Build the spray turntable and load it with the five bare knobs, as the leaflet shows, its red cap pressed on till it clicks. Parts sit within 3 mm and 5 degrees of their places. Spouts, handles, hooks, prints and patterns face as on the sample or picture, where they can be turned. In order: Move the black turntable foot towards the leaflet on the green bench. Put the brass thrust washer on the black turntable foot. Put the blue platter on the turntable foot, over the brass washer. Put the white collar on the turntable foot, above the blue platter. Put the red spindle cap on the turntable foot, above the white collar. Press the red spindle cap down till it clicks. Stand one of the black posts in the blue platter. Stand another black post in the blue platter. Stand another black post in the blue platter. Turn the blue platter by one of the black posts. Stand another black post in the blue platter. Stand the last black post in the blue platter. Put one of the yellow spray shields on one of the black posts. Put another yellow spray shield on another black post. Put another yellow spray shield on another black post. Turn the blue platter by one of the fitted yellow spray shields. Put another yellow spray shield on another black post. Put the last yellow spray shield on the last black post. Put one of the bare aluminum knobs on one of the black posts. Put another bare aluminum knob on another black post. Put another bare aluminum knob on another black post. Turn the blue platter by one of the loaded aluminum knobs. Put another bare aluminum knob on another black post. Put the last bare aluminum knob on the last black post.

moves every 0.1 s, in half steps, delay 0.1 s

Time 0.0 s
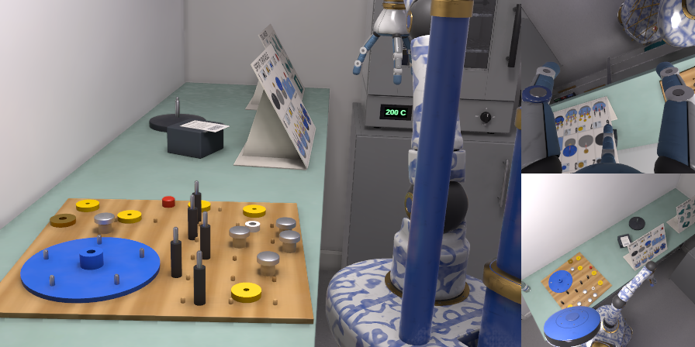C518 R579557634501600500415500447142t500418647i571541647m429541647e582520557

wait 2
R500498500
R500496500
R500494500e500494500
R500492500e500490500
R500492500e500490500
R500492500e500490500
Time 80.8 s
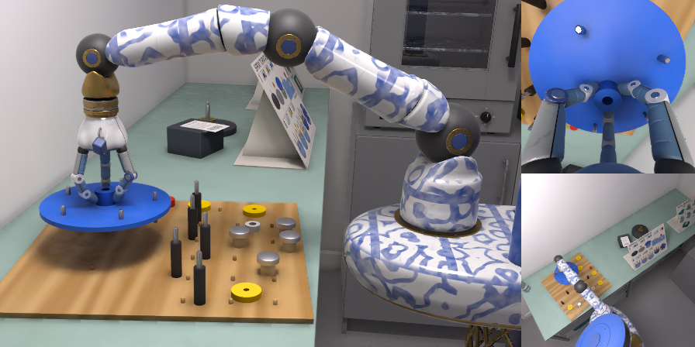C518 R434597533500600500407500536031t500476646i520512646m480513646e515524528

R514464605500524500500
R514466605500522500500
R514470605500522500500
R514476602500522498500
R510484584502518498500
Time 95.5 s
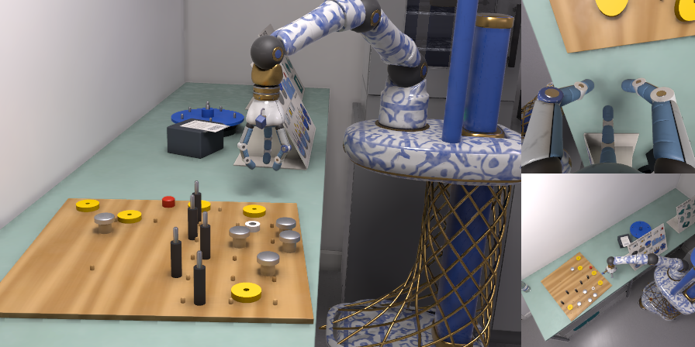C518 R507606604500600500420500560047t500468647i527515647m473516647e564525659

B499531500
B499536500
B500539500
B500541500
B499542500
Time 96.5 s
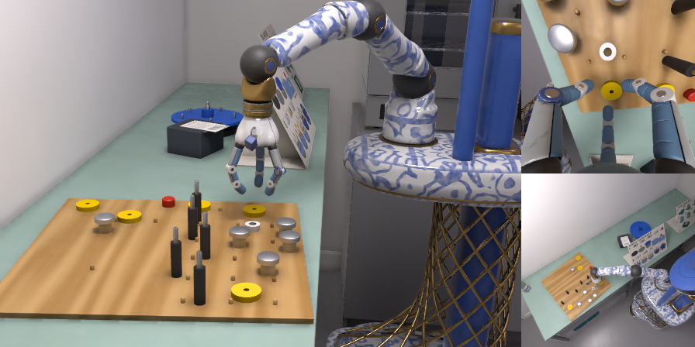C518 R503606564500600500420500560047t500468647i527515647m473516647e560525621

B499526500
B500520500
B500513500
B500506500
hold
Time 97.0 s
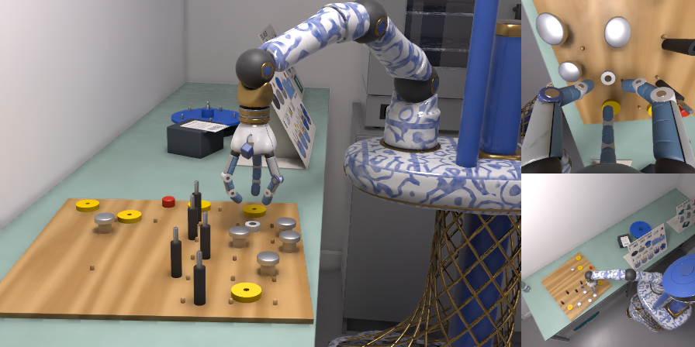C518 R502607552500600500420500560047t500468647i527515647m473516647e559525608

hold
hold
hold
R500516502500508500500t500505500i497498500m503498500
R497534503500514500500t500509497i490494496m511494496
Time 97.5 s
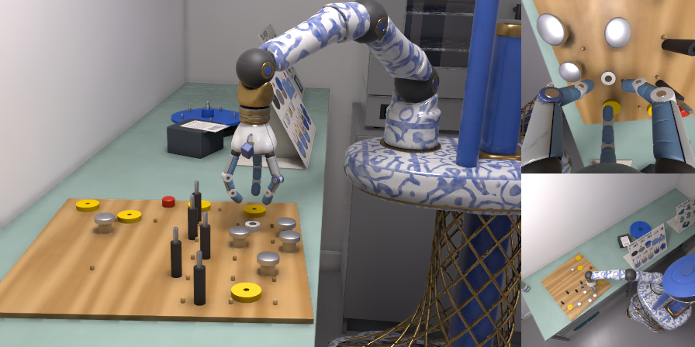C518 R502607553500600500420500560047t500468647i527515647m473516647e559525608

R498538502500512500500t500502500i498499500m502499500
R500534500500508500500t500507498i492496497m509495497
R502520500t500498502i502502502m497502502
R500506500t500499501
Ri504502502
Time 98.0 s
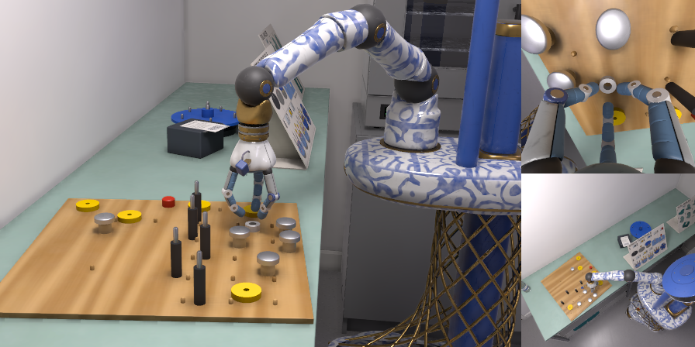C518 R502615553500600500426500567035t500474647i522513646m478513646e558528606

hold
hold
R500516500
R500532500500502500500
R500534500
R500524500
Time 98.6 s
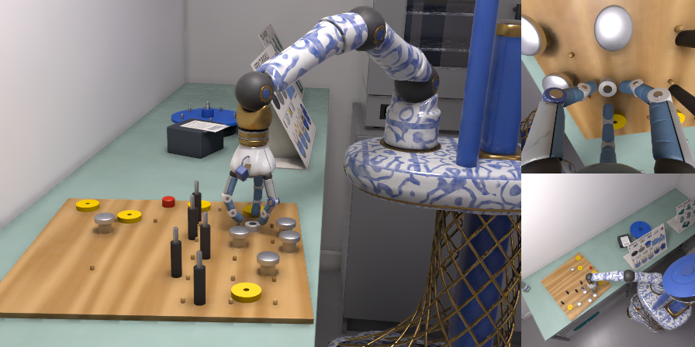C518 R502619553500600500426500567038t500473647i524514647m476514647e557530605

R500512500
hold
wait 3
Rt500505500i496498500m505497500
hold
Rt500506500i495498500
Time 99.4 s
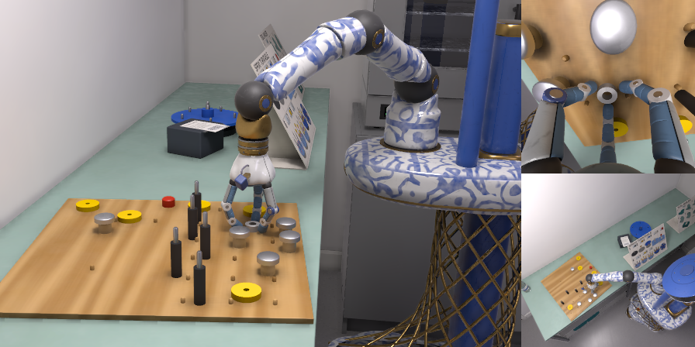C518 R502622553500600500426500567037t500474647i523513647m477514647e557531605

Rt500505500i495497500m505497500
Rt500505500i496497500m505497500
Rt500501500i498499500m501499500
R500502500t500504498i496497497m505497497
Rt500507496i491495495m509495495
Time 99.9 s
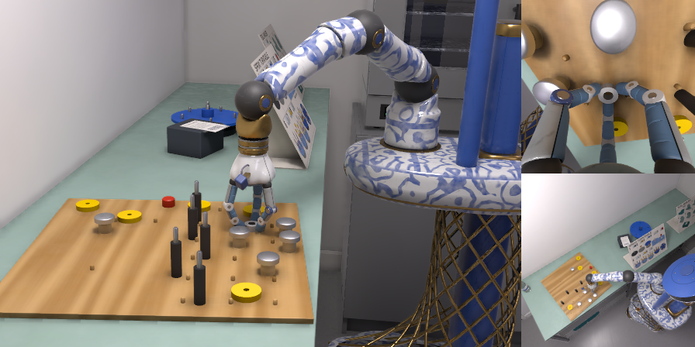C518 R502622553500600500426500567027t500479647i519511647m481511648e557531605

Rt500510495i489493494m512493494
Rt500509496
hold
Rm510493495
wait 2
R500494500
R500488500
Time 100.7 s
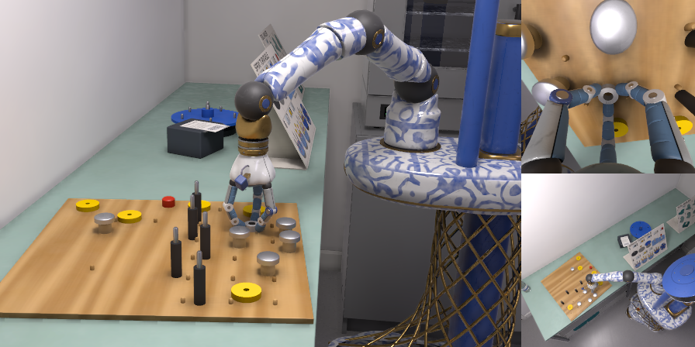C518 R502622553500600500426500567024t500480646i518510646m482510646e557531605

R500484500
R500476502
R498458508
R496442520
R485448552
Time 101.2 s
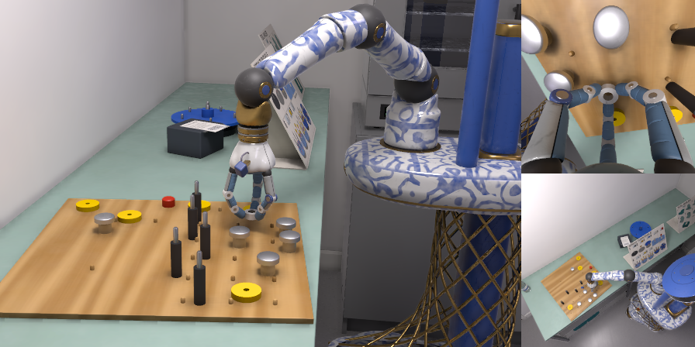C518 R501614554500600500426500567024t500480646i518510646m482510646e558528606

R475464585
R470476600
R470482602502500500500
R470484602
R470484602
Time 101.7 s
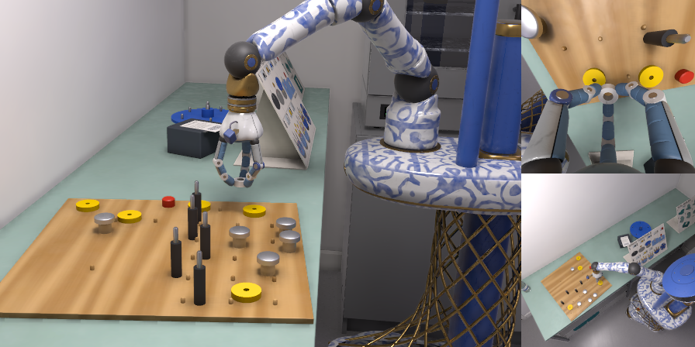C518 R493605580500600500426500567024t500480646i518510646m482510646e557513620

R470484602
R470484602
R470484602
R470484602
R470484602
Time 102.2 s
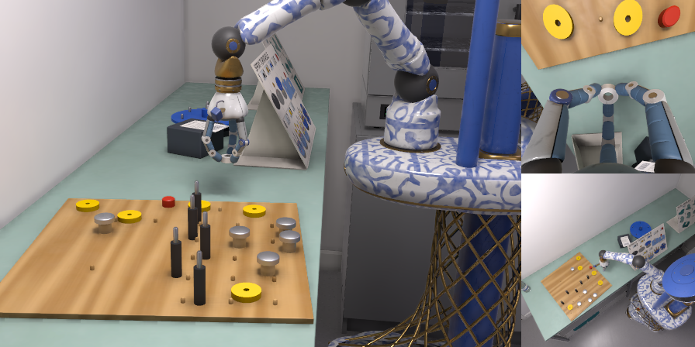C518 R485601606500600500426500567024t500480646i518510646m482510646e556507631

R471484602
R471484602
R470484602
R468484601500500502500
R470484602
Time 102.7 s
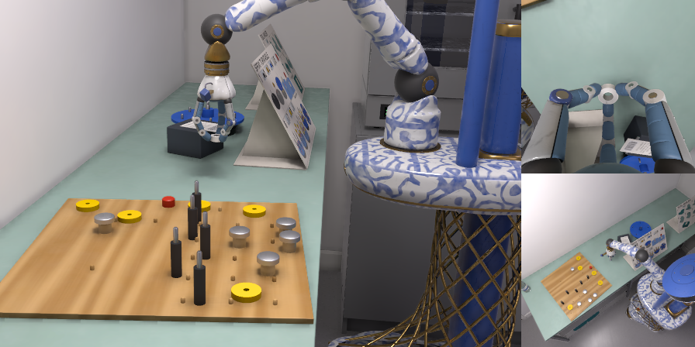C518 R477597634500600500426500567024t500480646i518510646m482510646e552504643

R471484602
R470484600
R470484602502500500500
R470484602m510492495
R470484602
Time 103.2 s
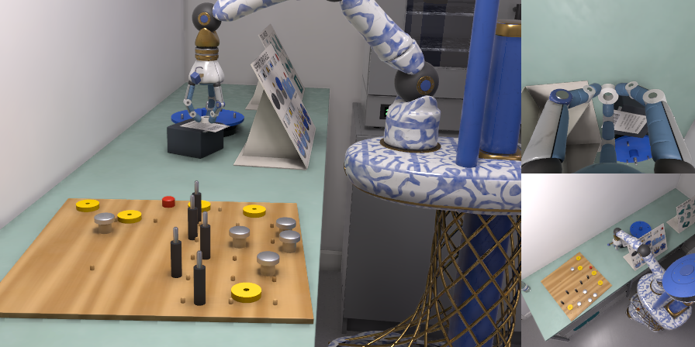C518 R467592665500600500426500567024t500480646i518510646m482510646e545507657

R470486602
R470486602
R470484602
R472484600
R473486594
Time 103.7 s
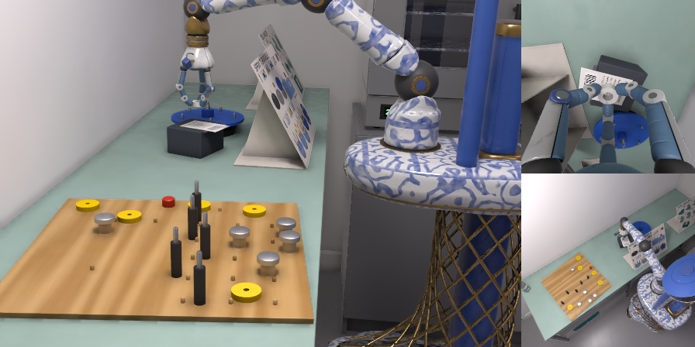C518 R459588690500600500426500567024t500480646i517510646m482510646e538514668

R477490575
R484492554
R492494527
R496498507
hold
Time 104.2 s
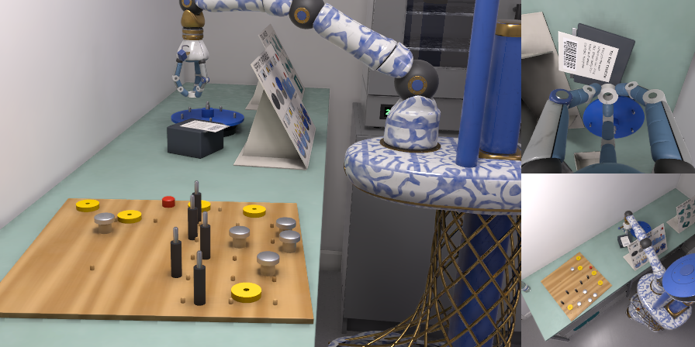C518 R455586706500600500426500567024t500480646i517510646m482510646e532525680

hold
hold
B500494500
B500484500
B500472500
B500463500
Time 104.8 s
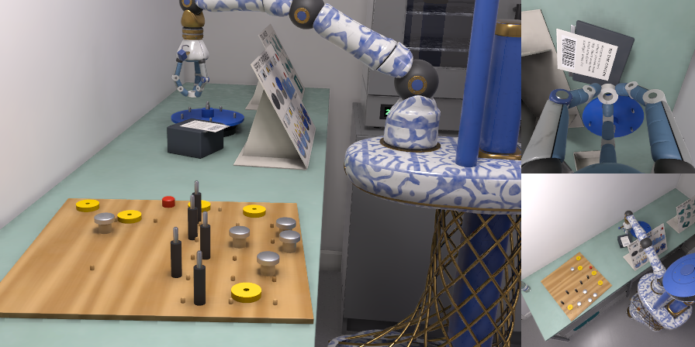C518 R455586708500600500426500567024t500480646i517510646m482510646e532525683

R502500502 B500456500
B500451499
B500447499
B500447500
B500451500
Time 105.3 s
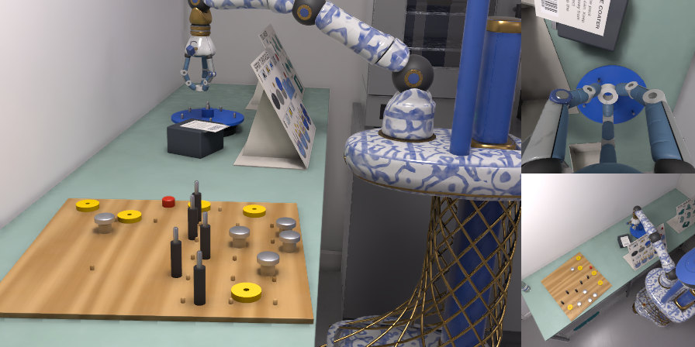C518 R458586733500600500426500568024t500480646i517510646m482510646e536525708

B500457500
B500464500
B500473500
B500483500
hold
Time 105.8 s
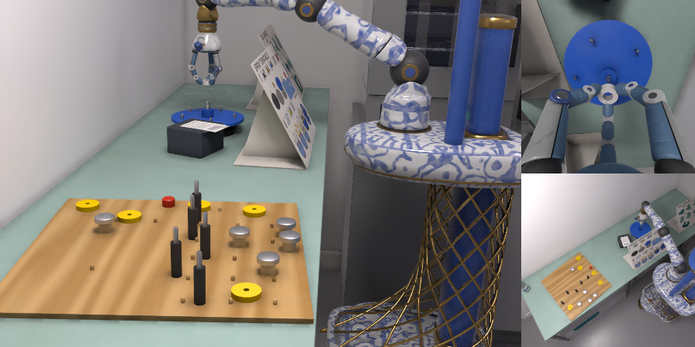C518 R461586756500600500426500568024t500480646i517510646m482510646e538525730

Ri491493496
hold
hold
hold
hold
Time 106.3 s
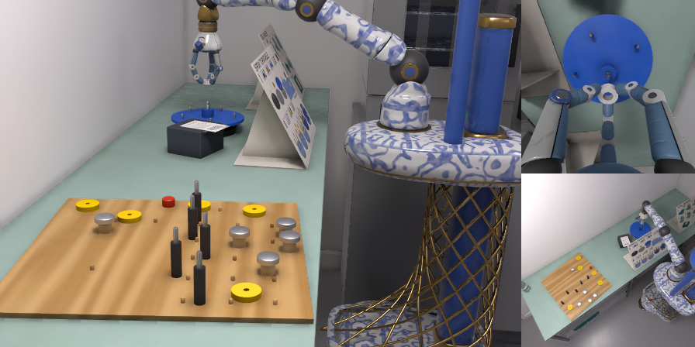C518 R461586757500600500426500568024t500480646i518510646m482510646e538525731

R500524500
R501548504
R500550502
R500538500
R500522500
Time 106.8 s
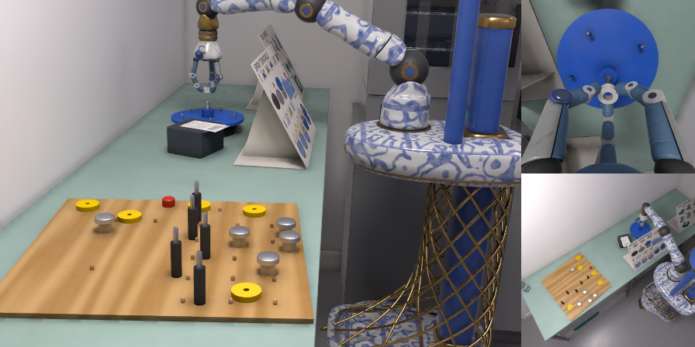C518 R461595757500600500426500567024t500480646i518510646m482510646e538526731

R502510500
hold
R500500500
hold
hold
hold
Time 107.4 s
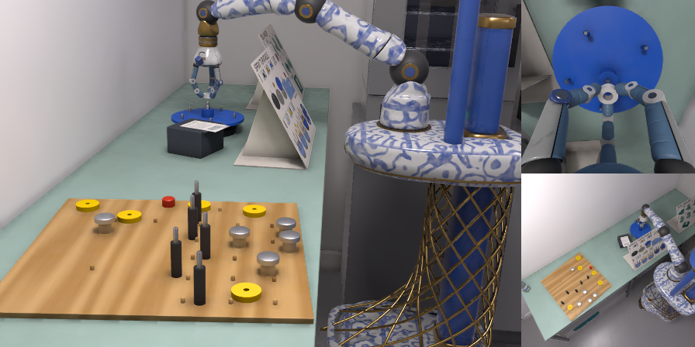C518 R461597757500600500426500567024t500480646i518510646m482510646e538526731

R500506498
R498512498
R498514498
R500514500
R500514500
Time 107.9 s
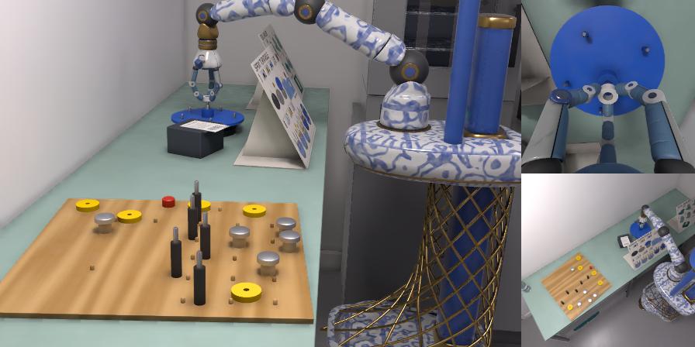C518 R461600757500600500426500567024t500480646i518510646m482510646e537527730

R500516500
R500520500
R500520500
R500514500
hold
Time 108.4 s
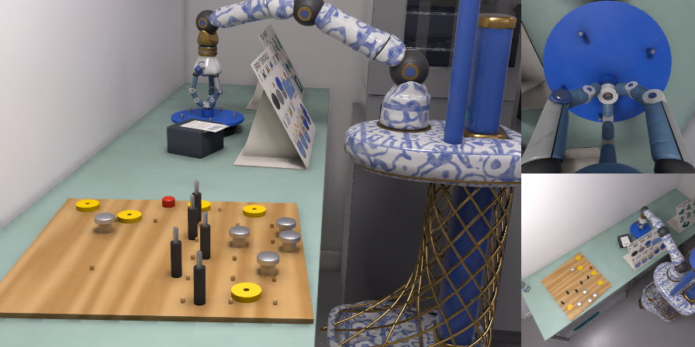C518 R461605757500600500426500567024t500480646i518510646m482510646e537528730

hold
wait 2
R500506502
R502512502
hold
R500504500m509492495
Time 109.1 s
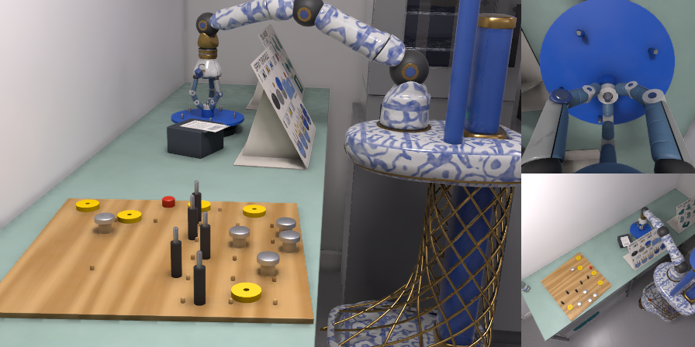C518 R461606757500600500426500567024t500480646i518510646m483510646e537528730

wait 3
Rt500505498i495497498m504496498
Rt500501500i499500500m501500500
Rt500499500i501500500m499501500
Rt500498500i502501500m498501500
Rt500498500i502501500m498501500
Rt500497500i502501500m497501500
Rt500494500i504503500m494503501
Rt500496500m492504501
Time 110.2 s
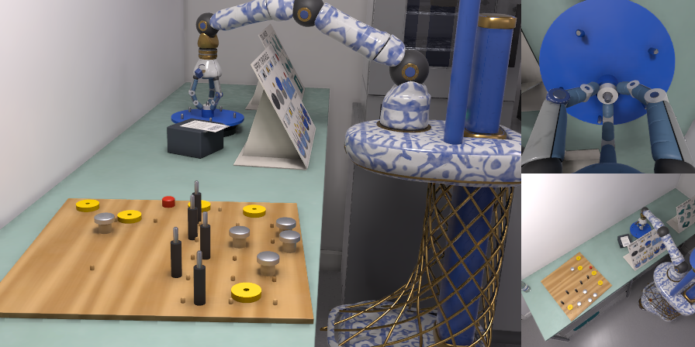C518 R461607757500600500426500567031t500475647i521512647m481511645e536528730

Rm492505502
Rm498502501
R500492500
R500478500m502499500
R501460496
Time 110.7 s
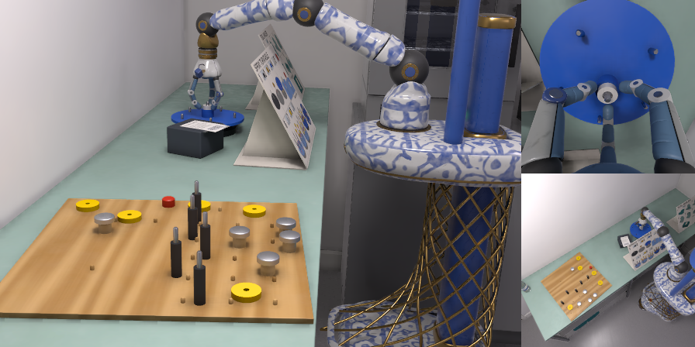C518 R461605757500600500426500567039t500473647i524514647m476514647e537528730

R501442486500498500500
R501446459
R499470422498498498500
R498488395498496498500
R498498389
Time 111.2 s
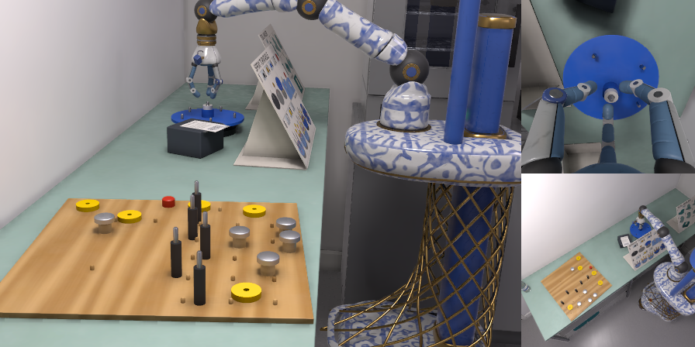C518 R461595745500600500425500566039t500473647i524514647m476514647e539523726

R500502389500498500500
R499504389500496500500
R499502389
R498502389498498500500
R498504389498496500500
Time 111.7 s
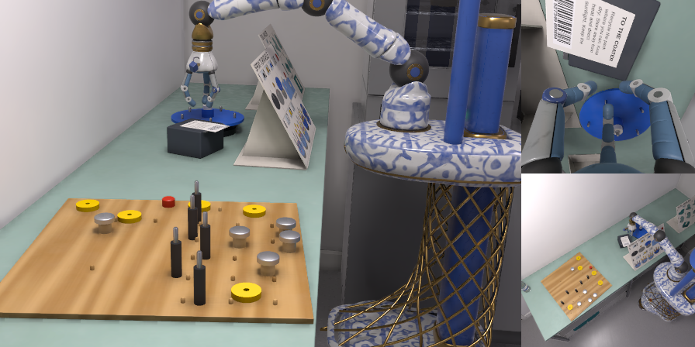C518 R461595711500600500423500564038t500473647i524514647m476514647e541520708

R499504389
R499502389500498500500
R499502389500496500500
R499504391
R499504393498498500500
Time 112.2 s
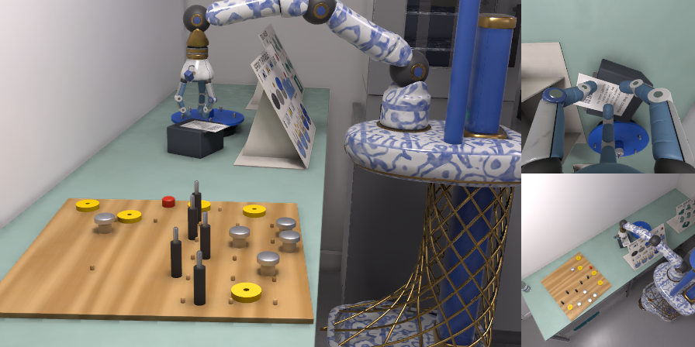C518 R461596683500600500421500562038t500473647i524514647m476514647e540524697

R498502407498498500500
R499502428
R500502455500498502500
R500500482
hold
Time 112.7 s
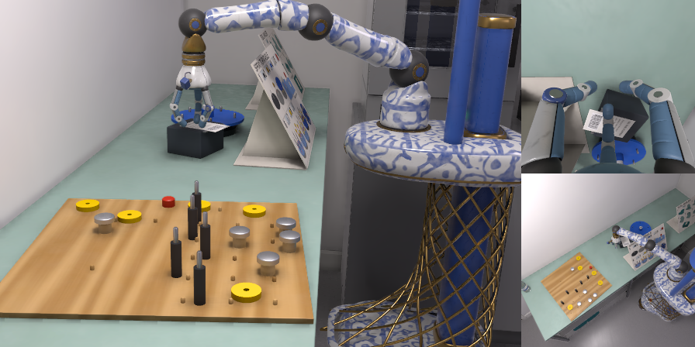C518 R461597663500600500420500560038t500473647i524514647m476514647e538533688

hold
hold
hold
B500503500
B500509500
B500516500
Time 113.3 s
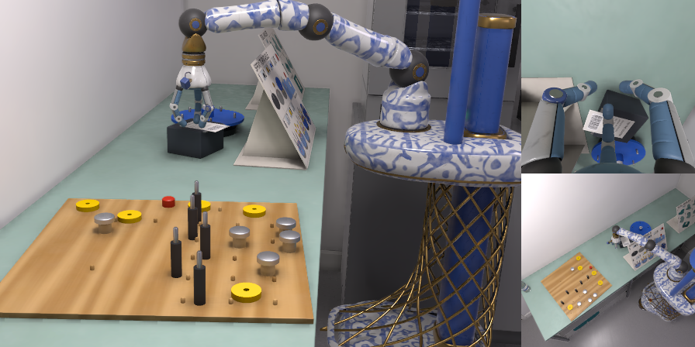C518 R461597663500600500420500560038t500473647i524514647m476514647e538533688

B500522500
B500528500
B500533500
B500538500
B500541500
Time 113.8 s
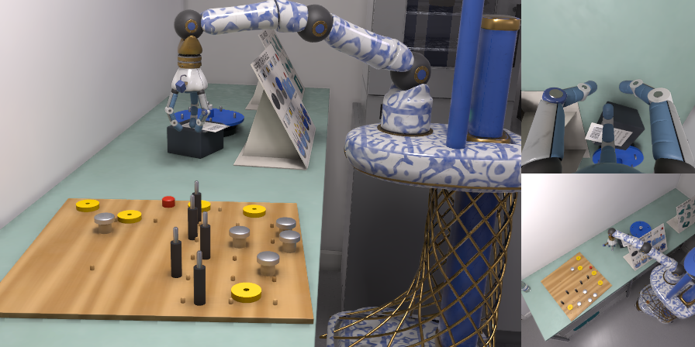C518 R459597650500600500420500560038t500473647i524514647m476514647e537533675

B500544501
B500547501
B500549500
B500549500
B500549500
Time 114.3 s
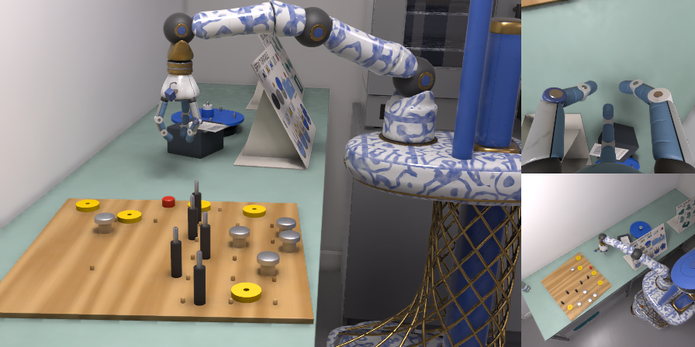C518 R456597625500600500420500560038t500473647i524514647m476514647e533533650

B500548500
B500546500
B500543501
B500540501
B500536500
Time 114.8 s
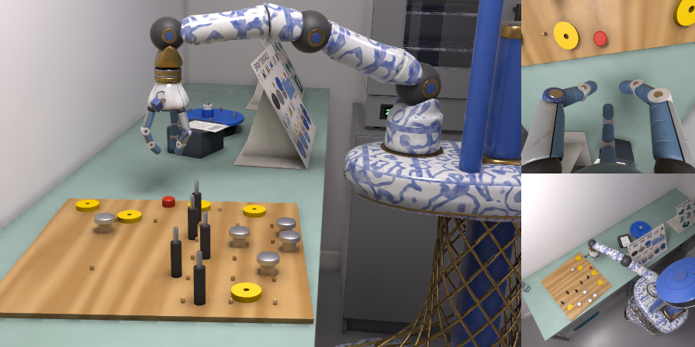C518 R453597599500600500420500560038t500473647i524514647m476514647e530533624

B500531500
B500525500
B500519500
B500513500
B500506500
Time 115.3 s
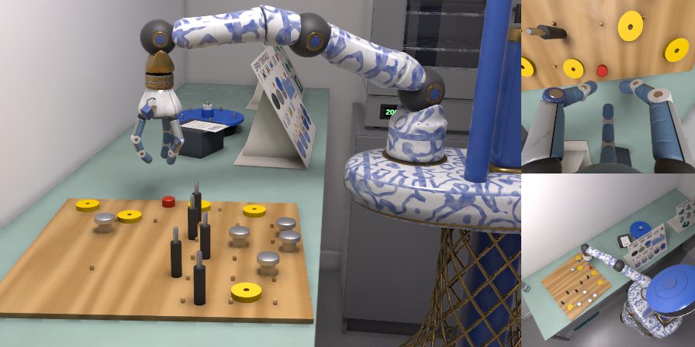C518 R451597583500600500420500560038t500473647i524514647m476514647e528533608

hold
hold
hold
hold
hold
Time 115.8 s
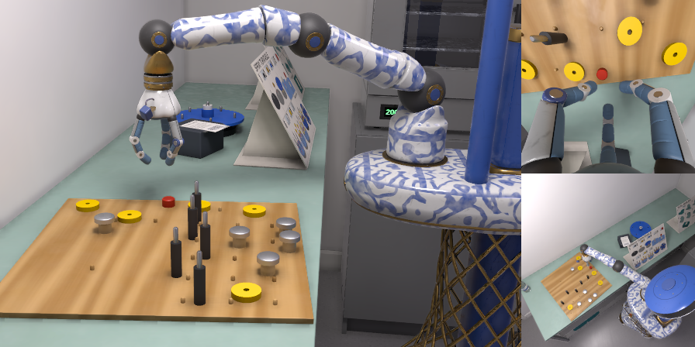C518 R451597582500600500420500560038t500473647i524514647m476514647e528533607

R502502500t500501500
R506516501t500503499i497498499m503498499
R512534503t500506498i493496497m508495497
R516550503t500501500i499499500m501499500
R516560503t500499501
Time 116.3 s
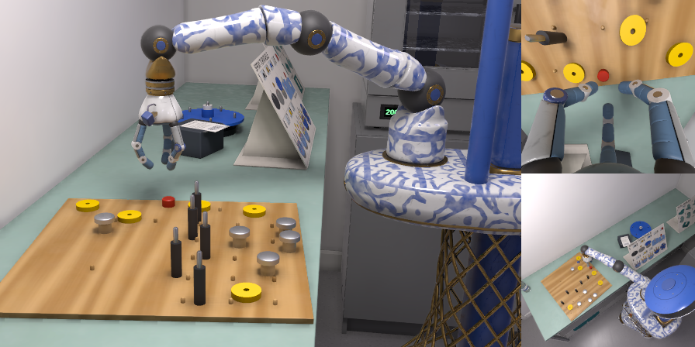C518 R452601582500600500420500560033t500475646i521512646m479512646e529531606

R510554502t500497501
R506538501
R502520500m499501500
R500506500
hold
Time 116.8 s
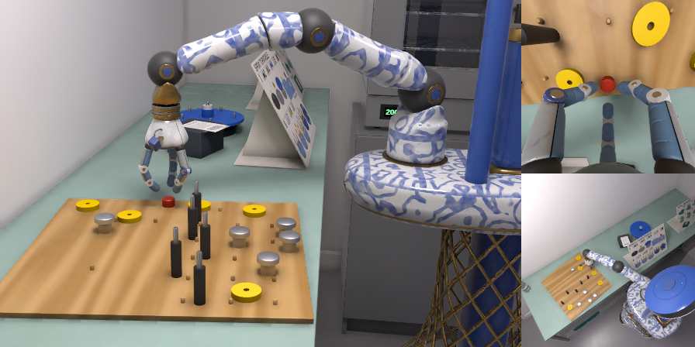C518 R454613582500600500420500560035t500474647i522512646m478513646e530531605

hold
hold
R502516502500502500500
R501532504
R500532502
R500524500
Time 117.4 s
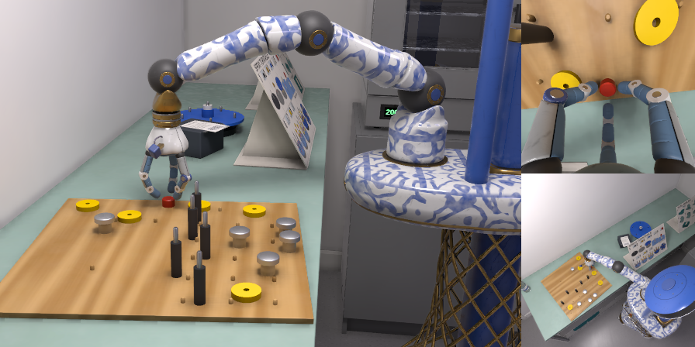C518 R454618583500600500421500561035t500474647i522512646m478513646e530532605

R500518500
R500514500
R502510500
hold
R500500500
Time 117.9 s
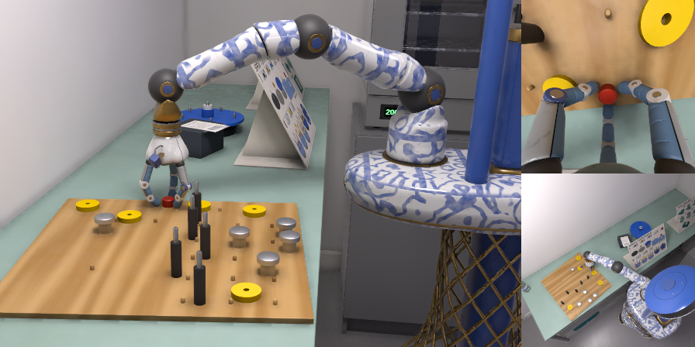C518 R455622583500600500421500561035t500474647i522512646m478513646e529534605

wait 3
Rt500505500i496498500m504498500
hold
Rt500505500
Rt500505500i496498500m504498500
Rt500505500i496498500m504498500
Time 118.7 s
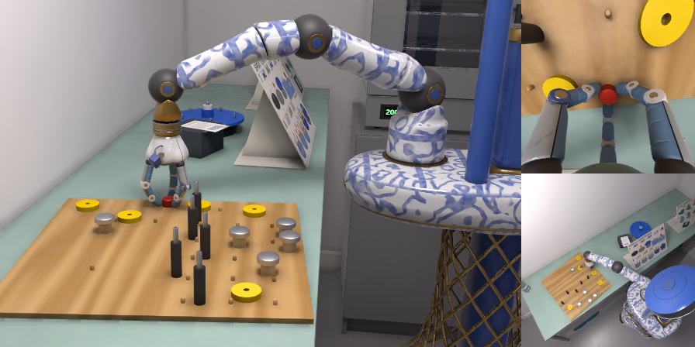C518 R454622583500600500420500561027t500479647i519511646m481511646e529534604

Rt500501500i500499500m504498500
Rt500502499i497498499m502498499
Rt500507497i492495496m507495496
Rt500511495i486492493m512493494
Rt500512495i486492493m512493494
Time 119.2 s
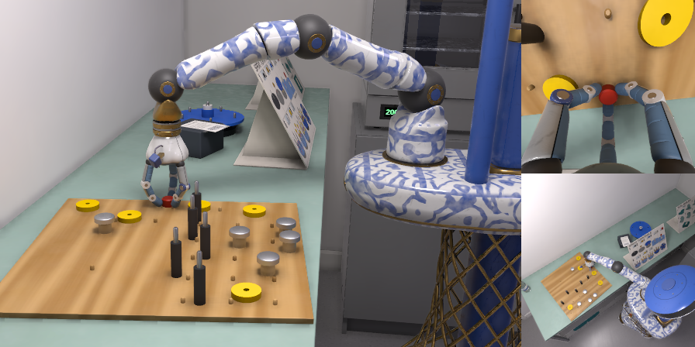C518 R454622583500600500420500561022t500481647i517510646m483510646e529534605

Rt500511495m512493494
hold
hold
R500494500
R500488500
R500482500
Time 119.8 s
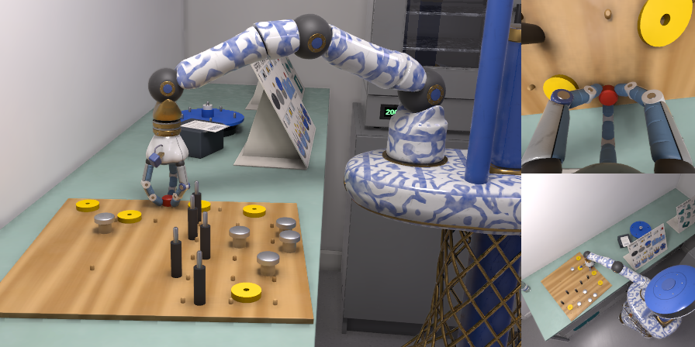C518 R454621583500600500420500561022t500482646i516510646m483510646e529534605

R501476504
R500462520
R499450543
R498454573
R497462596
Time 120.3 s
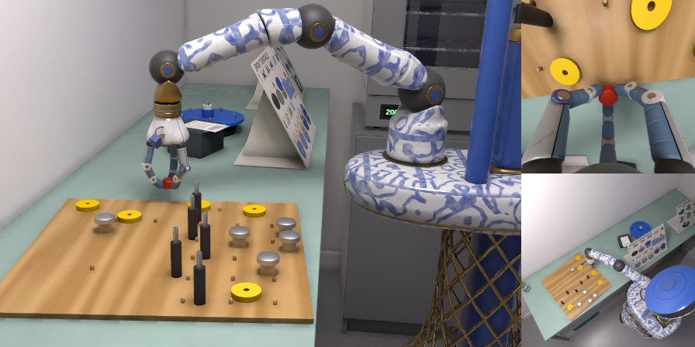C518 R454612589500600500420500561022t500482646i516510646m483510646e530529607

R497466606
R497468606
R497468606
R497468606
R497468606
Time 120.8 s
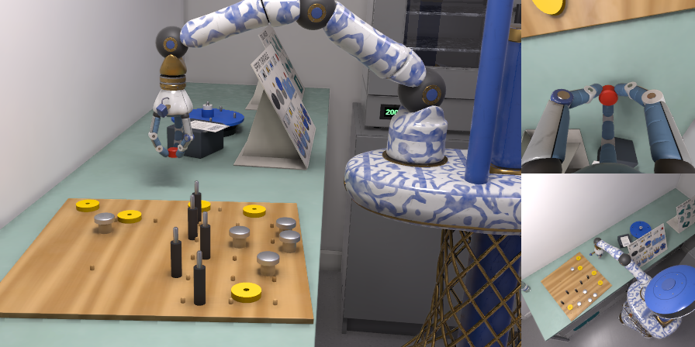C518 R453603618500600499421500561022t500482646i516510646m483510646e532520621

R497468606
R497468606
R495470605
R495470605502500500500
R497470606
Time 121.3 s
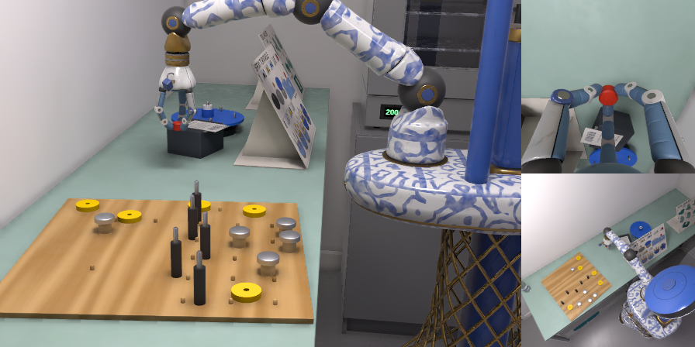C518 R452594648500600500421500561022t500482646i516510646m483510646e531518635

R498468602
R497470598
R499478580i488492493m513494493
R500484557
R500490529
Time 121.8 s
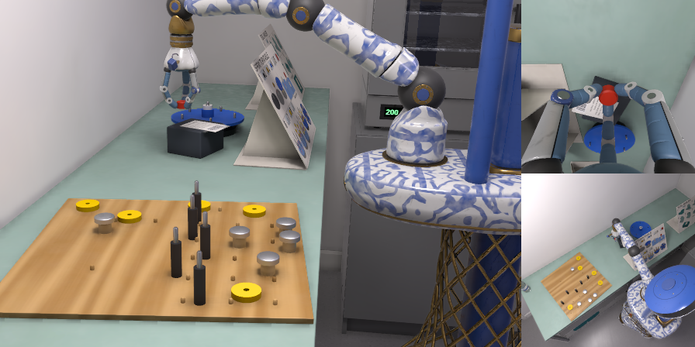C518 R451586674500600500421500561021t500482646i517510646m484510646e529525650

hold
hold
hold
R500500500m511493494
B500498500
B500492500
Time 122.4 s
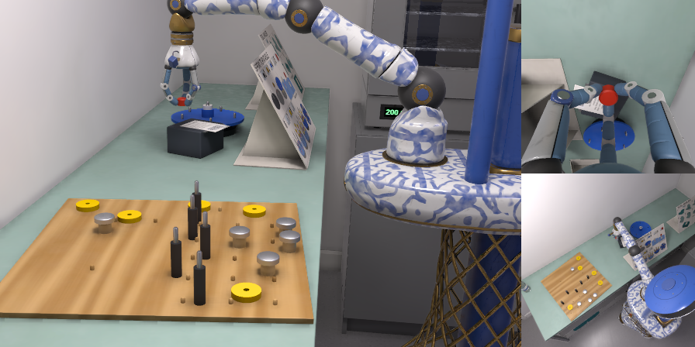C518 R451586675500600500421500561021t500482646i517509646m484510645e529525651

B500484500
B500475500
B500467500
B500460500
B500455500
